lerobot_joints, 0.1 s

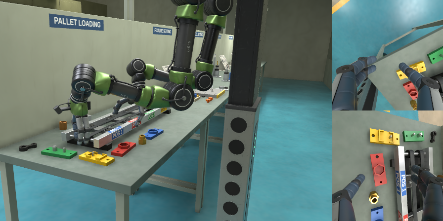R joints -42 4 103 24 -111 41, 392 116 165, 35 30 -89, 93 1 37, 102, tips 0 -60 146, 12 59 147, -12 59 147. L joints 45 -2 110 39 -97 110, 397 441 168, 0 0 -100, 83 -56 0, 49, tips 0 34 146, 12 -33 147, -12 -33 147. Torso joints 836. Base. Camera -255 1230 525, 36 -90 -24, -92 -38 3
{"right_j1.pos": -42.2, "right_j2.pos": 4.0, "right_j3.pos": 103.1, "right_j4.pos": 24.3, "right_j5.pos": -111.2, "right_j6.pos": 40.6, "right_grip.pos": 81, "right_thumb_x.pos": 0.0, "right_thumb_y.pos": -60.2, "right_thumb_z.pos": 145.8, "right_index_x.pos": 11.5, "right_index_y.pos": 58.9, "right_index_z.pos": 146.8, "right_middle_x.pos": -11.5, "right_middle_y.pos": 58.9, "right_middle_z.pos": 146.8, "left_j1.pos": 45.2, "left_j2.pos": -1.8, "left_j3.pos": 109.9, "left_j4.pos": 39.5, "left_j5.pos": -96.8, "left_j6.pos": 109.8, "left_grip.pos": 39, "left_thumb_x.pos": 0.0, "left_thumb_y.pos": 33.8, "left_thumb_z.pos": 145.7, "left_index_x.pos": 11.5, "left_index_y.pos": -32.6, "left_index_z.pos": 146.8, "left_middle_x.pos": -11.5, "left_middle_y.pos": -32.6, "left_middle_z.pos": 146.8, "t1.pos": 835.6, "forward.pos": 0.0, "left.pos": 0.0, "turn_left.pos": 0.0}

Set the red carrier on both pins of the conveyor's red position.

{"right_j1.pos": -42.9, "right_j2.pos": 8.0, "right_j3.pos": 93.1, "right_j4.pos": 23.5, "right_j5.pos": -111.8, "right_j6.pos": 42.0, "right_grip.pos": 81, "right_thumb_x.pos": 0.0, "right_thumb_y.pos": -60.4, "right_thumb_z.pos": 145.7, "right_index_x.pos": 11.5, "right_index_y.pos": 59.3, "right_index_z.pos": 146.8, "right_middle_x.pos": -11.5, "right_middle_y.pos": 59.3, "right_middle_z.pos": 146.8, "left_j1.pos": 45.2, "left_j2.pos": -1.8, "left_j3.pos": 109.9, "left_j4.pos": 39.5, "left_j5.pos": -96.8, "left_j6.pos": 109.8, "left_grip.pos": 40, "left_thumb_x.pos": 0.0, "left_thumb_y.pos": 34.1, "left_thumb_z.pos": 145.8, "left_index_x.pos": 11.5, "left_index_y.pos": -32.9, "left_index_z.pos": 146.8, "left_middle_x.pos": -11.5, "left_middle_y.pos": -32.9, "left_middle_z.pos": 146.8, "t1.pos": 835.6, "forward.pos": 0.0, "left.pos": 0.2, "turn_left.pos": 0.0}
